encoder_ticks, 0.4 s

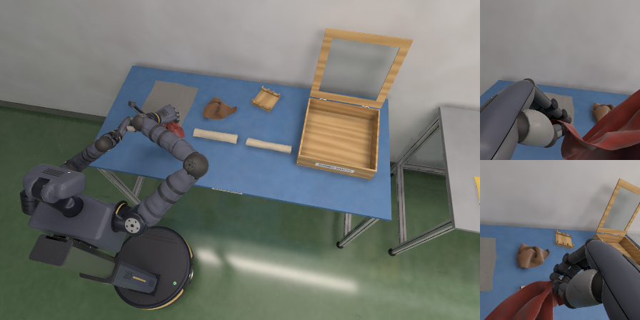R joints 131 42 -111 113 69 -85 111, 572 -194 1200, 33 10 -94, 76 -61 20, 0, tips 15 45 122, 23 55 125, 3 53 124, -12 49 122, -27 51 109. L joints 46 17 -47 122 6 -79 91, 560 -30 1103, 44 -65 -62, -90 -33 -29, 0, tips 14 -41 124, 23 -50 125, 4 -48 125, -13 -47 121, -28 -49 109. Torso joints 702. Base. Camera -179 -724 2341, 45 12 -88, 20 -98 -4
3538,2527,787,3330,2834,1081,3310,0,15,45,122,23,55,125,3,53,124,-12,49,122,-27,51,109,2575,2242,1511,3434,2114,1149,3088,0,14,-41,124,23,-50,125,4,-48,125,-13,-47,121,-28,-49,109,702,0,0,2048

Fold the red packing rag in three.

3517,2657,782,3412,2750,1215,3212,0,18,65,112,20,41,118,4,47,121,-12,49,122,-27,51,109,2697,2271,1516,3433,2249,1097,2960,0,17,-59,117,20,-37,121,4,-45,123,-13,-47,121,-28,-49,109,703,0,0,2048
